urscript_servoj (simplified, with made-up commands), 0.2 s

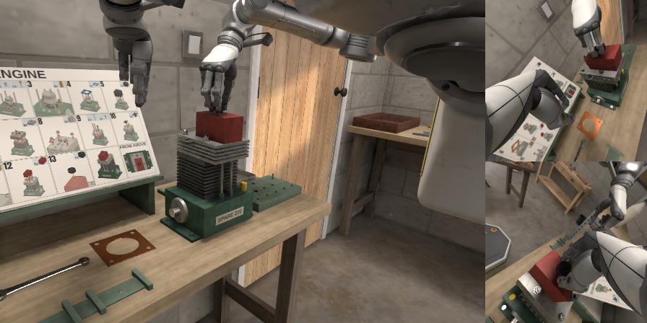R joints 83 46 -62 96 117 -70 -42, 615 -27 323, 1 0 -100, -29 96 0, 28, tips 15 28 134, 26 73 136, 7 72 135, -10 44 61. L joints 85 79 -76 129 76 -52 42, 594 196 351, 0 0 -100, -81 58 0, 11, tips 15 -31 134, 16 -69 135, 7 -47 80, -11 -44 72. Torso joints 696. Base. Camera 43 511 422, 64 -71 -29, -73 -68 6
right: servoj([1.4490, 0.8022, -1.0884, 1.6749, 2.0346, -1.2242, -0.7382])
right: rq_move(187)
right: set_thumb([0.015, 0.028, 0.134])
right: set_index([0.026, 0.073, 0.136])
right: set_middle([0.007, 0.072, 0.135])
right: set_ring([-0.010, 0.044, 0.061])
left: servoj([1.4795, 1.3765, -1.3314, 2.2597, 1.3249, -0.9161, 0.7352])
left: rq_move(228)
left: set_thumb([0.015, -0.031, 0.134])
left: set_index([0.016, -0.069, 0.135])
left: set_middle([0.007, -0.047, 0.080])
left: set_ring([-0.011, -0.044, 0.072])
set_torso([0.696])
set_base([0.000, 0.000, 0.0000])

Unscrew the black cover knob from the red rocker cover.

right: servoj([1.4517, 0.7236, -1.0438, 1.5402, 2.1226, -1.4184, -1.0059])
right: rq_move(221)
right: set_thumb([0.015, 0.030, 0.133])
right: set_index([0.026, 0.071, 0.135])
right: set_middle([0.007, 0.070, 0.134])
right: set_ring([-0.010, 0.044, 0.062])
left: servoj([1.4803, 1.3767, -1.3310, 2.2622, 1.3247, -0.9175, 0.7375])
left: rq_move(226)
left: set_thumb([0.016, -0.031, 0.134])
left: set_index([0.016, -0.070, 0.136])
left: set_ring([-0.011, -0.044, 0.071])
set_base([0.000, 0.000, -0.0002])
